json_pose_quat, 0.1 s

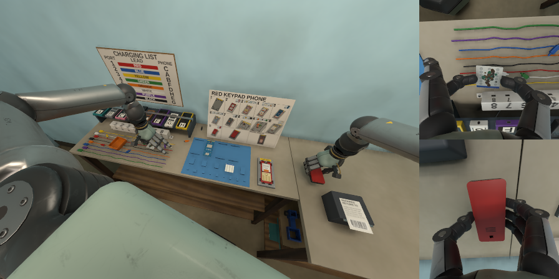R 647 -281 63, 1 0 -100, -24 97 0, 50, tips 0 -34 144, 23 33 146, 0 33 146, -23 34 146. L 400 529 80, 0 0 -100, -14 99 0, 38, tips 0 28 129, 23 -94 137, 0 -27 131, -23 -97 134. Base. Head 27 50. Camera 129 42 688, 57 28 -77, 45 -89 0
{"right": {"position": [0.647, -0.281, 0.063], "rotation": [0.004, -0.123, 0.992, -0.001], "gripper": 0.050, "thumb": [0.000, -0.034, 0.144], "index": [0.023, 0.033, 0.146], "middle": [0.000, 0.033, 0.146], "ring": [-0.023, 0.034, 0.146]}, "left": {"position": [0.400, 0.529, 0.080], "rotation": [0.002, 0.069, -0.998, 0.001], "gripper": 0.038, "thumb": [0.000, 0.028, 0.129], "index": [0.023, -0.094, 0.137], "middle": [0.000, -0.027, 0.131], "ring": [-0.023, -0.097, 0.134]}, "base": [0.000, 0.000, 0.000], "head": [0.466, 0.873]}

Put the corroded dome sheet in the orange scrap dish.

{"right": {"gripper": 0.035, "thumb": [0.000, -0.003, 0.134], "index": [0.023, 0.015, 0.142], "middle": [0.000, 0.015, 0.142], "ring": [-0.023, 0.015, 0.142]}, "left": {"position": [0.388, 0.581, 0.081], "rotation": [0.003, 0.064, -0.998, 0.001], "gripper": 0.034, "thumb": [0.000, 0.027, 0.128], "index": [0.023, -0.098, 0.133], "middle": [0.000, -0.025, 0.130], "ring": [-0.023, -0.099, 0.133]}, "head": [0.465, 0.872]}
